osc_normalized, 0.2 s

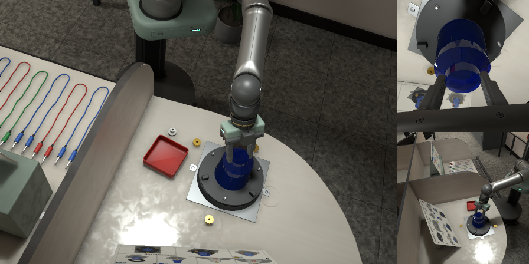R 754 70 163, 34 2 -94, -6 100 0, 52. Base. Camera 1218 -300 1169, -47 23 -85, 25 96 12

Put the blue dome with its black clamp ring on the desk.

[0.001, -0.003, 0.001, 0.000, 0.000, 0.000, 0.24, 0.000, 0.000, 0.000]
